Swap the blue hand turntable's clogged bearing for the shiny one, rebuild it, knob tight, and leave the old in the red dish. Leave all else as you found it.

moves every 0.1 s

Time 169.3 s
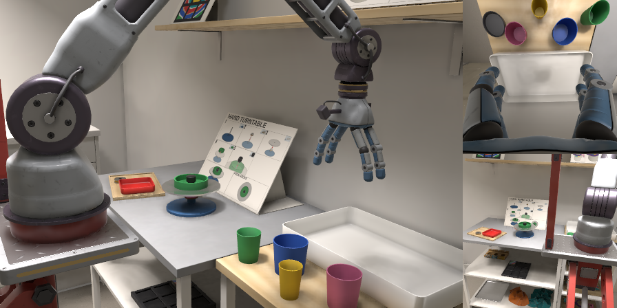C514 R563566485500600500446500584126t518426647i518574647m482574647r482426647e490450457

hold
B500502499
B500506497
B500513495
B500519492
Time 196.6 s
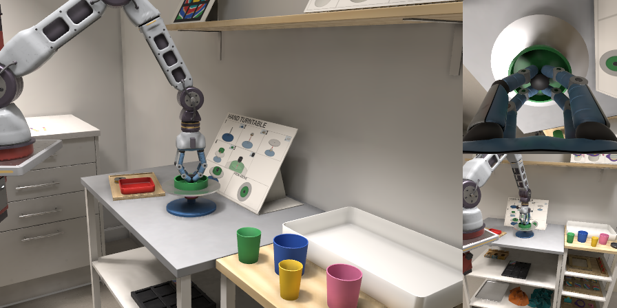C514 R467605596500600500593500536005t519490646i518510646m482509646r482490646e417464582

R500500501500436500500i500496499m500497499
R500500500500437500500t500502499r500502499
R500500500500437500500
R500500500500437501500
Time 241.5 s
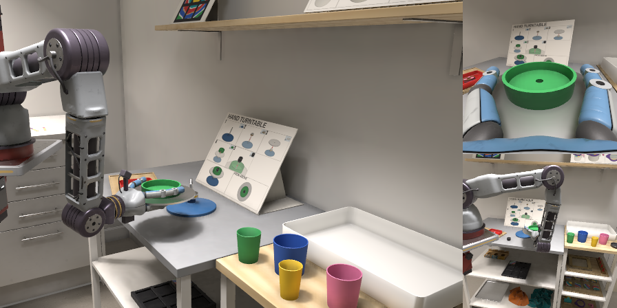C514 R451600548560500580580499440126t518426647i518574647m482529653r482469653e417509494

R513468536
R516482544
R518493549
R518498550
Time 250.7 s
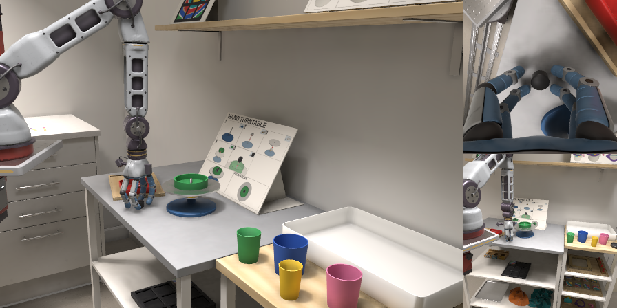C514 R424628595500600500547500588040t518470646i518526647m482525646r482475647e418472593

Rt500511500i500492500m500492500r500508500
Rt500511500i500490500m500490500r500510500
Rt500511500i500494500m500490500
Rt500505500i500494500m500495500r500506500
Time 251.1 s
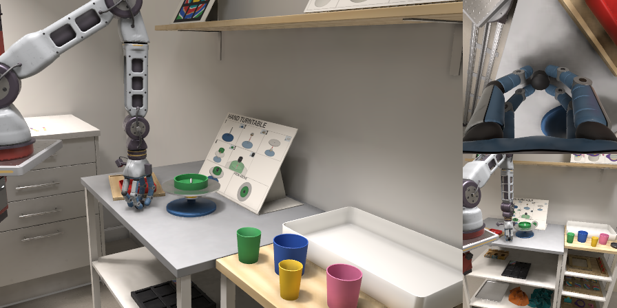C514 R424628595500600500547500588016t518484647i518516647m482515647r482485647e418472593

Rt500505500i500495500m500496500r500505500
Rt500502499i500495498m500496498r500505498
Rt500503499i500495498m500495498r500505498
R500498500500499500500
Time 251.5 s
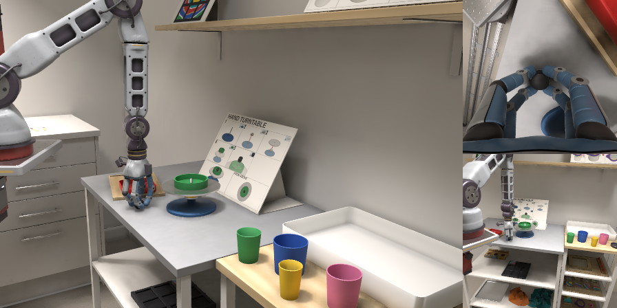C514 R424628595500600500547500588009t518487646i518512646m482512646r482488646e418472593

R500489500500496500500
R500476500500490500500
R500460500500475500500
R502449500500460500500
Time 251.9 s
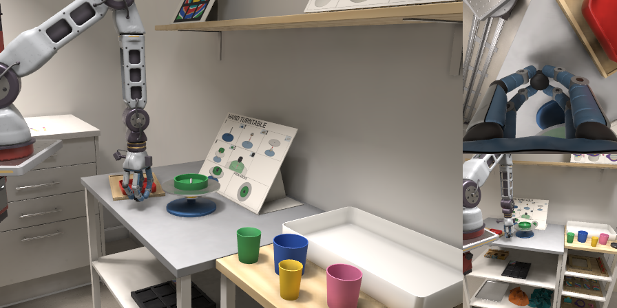C514 R424620595500600500532500595008t518487646i518512646m482511646r482488646e413463591

R507441500500450500500
R517444500500446501500
R537460500500443501500
R554479499500441500500
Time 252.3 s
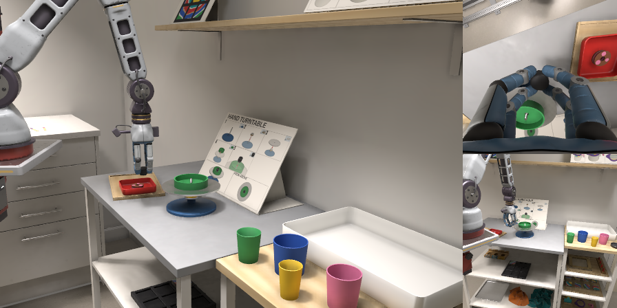C514 R431598596500600500461500592008t518487646i518512646m482511646r482488646e399448583

R564493499500441500500
R564498498500441500500
R560502499499444500500
R550503499500448499500
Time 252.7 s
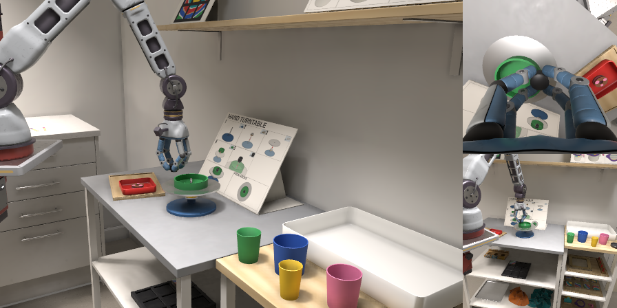C514 R456596595499600500407499536008t518487646i518512646m482511646r482488646e408455581

R536505500500459499500
R523506499500470500500
R511505500500484500500
Ri500497499
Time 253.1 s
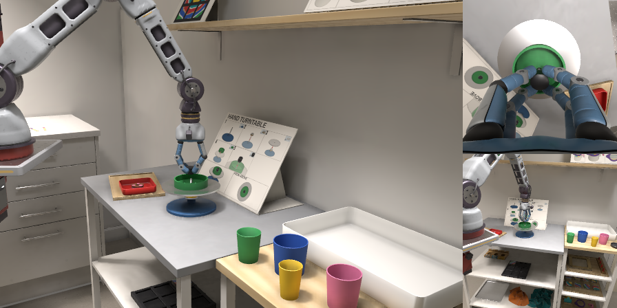C514 R467598595499600500400499492008t518487646i518512646m482511646r482488646e413460581

R500500500
R500499500500500499500
R500500500
hold
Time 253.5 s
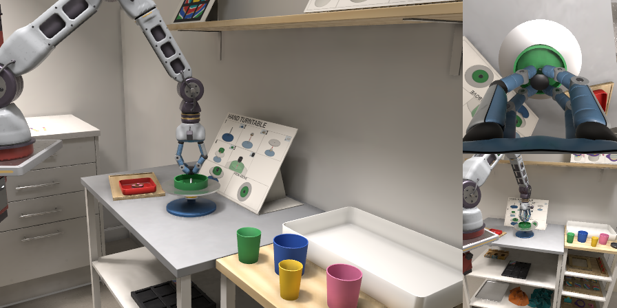C514 R467598595500600500400500491008t518487646i518512646m482511646r482488646e413460581

hold
R500502500
R499505501
R499509501
